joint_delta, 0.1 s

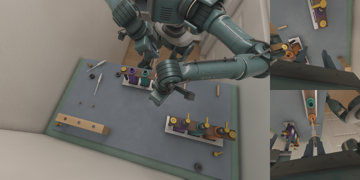R joints 113 -12 -89 62 -43 81 121, 342 216 326, -35 37 -86, -72 -70 -1, 12. L joints 119 66 -106 99 103 -98 -49, 439 359 246, 0 0 -100, 99 13 0, 50. Torso joints 428. Base. Camera 608 463 783, -19 -36 -91, -77 64 -9

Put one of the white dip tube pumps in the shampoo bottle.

R488521500563505411577495 L500500500499500500500500 B500500500
